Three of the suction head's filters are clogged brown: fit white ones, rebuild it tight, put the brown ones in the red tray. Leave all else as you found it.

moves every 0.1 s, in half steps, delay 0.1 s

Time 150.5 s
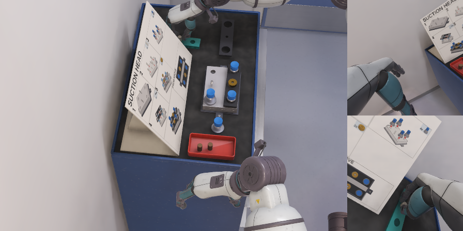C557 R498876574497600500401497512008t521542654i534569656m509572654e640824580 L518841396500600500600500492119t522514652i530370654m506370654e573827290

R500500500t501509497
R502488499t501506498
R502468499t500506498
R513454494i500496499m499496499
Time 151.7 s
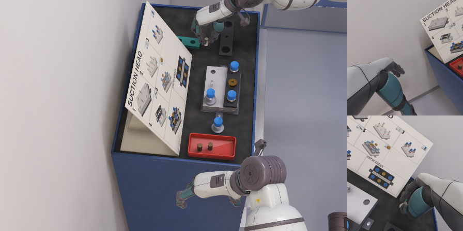C557 R525865557496600501401496512005t522545653i534568655m509572654e661835587 L518841396500600500600500492119t522514652i530370654m506370654e573827290

R512492390
R504500409
R502514439
R501520468
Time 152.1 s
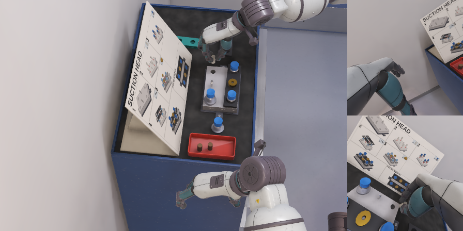C557 R528864537497600501401497512005t522545653i534568655m509572655e657829585 L518841396500600500600500492119t522514652i530370654m506370654e573827290

hold
hold
hold
hold
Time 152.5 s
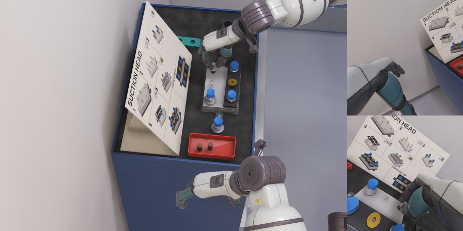C557 R528866535498600500401498512005t522545653i534568655m509572655e657829585 L518841396500600500600500492119t522514652i530370654m506370654e573827290

R500502500
R500508500
R500512500
R500512500
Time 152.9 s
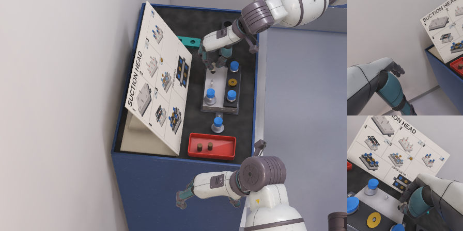C557 R528867534498600500401498512005t522545653i534568655m509572655e657829585 L518841396500600500600500492119t522514652i530370654m506370654e573827290

R500510500
R500510500
R500510500
R500512500
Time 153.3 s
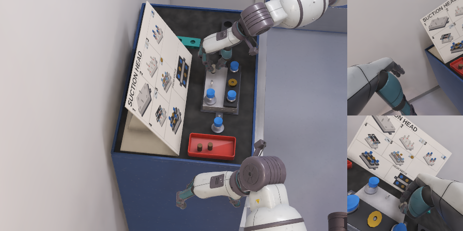C557 R528869534498600500401498512005t522545653i534568655m509572655e657830585 L518841396500600500600500492119t522514652i530370654m506370654e573827290

R500512500
R499512498
R499510498
R500510500
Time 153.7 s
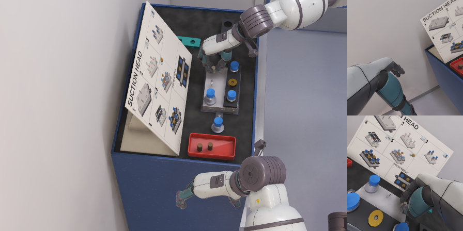C557 R528871534498600500401498512005t522545653i534568655m509572654e657831585 L518841396500600500600500492119t522514652i530370654m506370654e573827290

R500508500
hold
hold
Rt500508498
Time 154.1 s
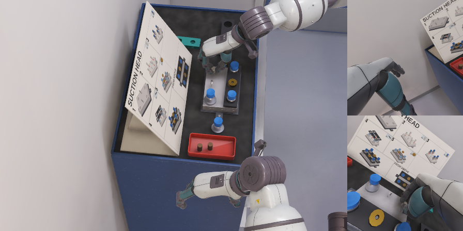C557 R528872534498600500401498512005t522545653i534568655m509572654e657831585 L518841396500600500600500492119t522514652i530370654m506370654e573827290

Rt500504499i499498499m500498499
Rt500499500i500501500m500501500
hold
Rt500499500i500501500m500501500
Rt500499500i500501500m500501500
Rt500498500i500502500m500502500
Rt500494500i500507500m500506500
Ri500510500m500507500
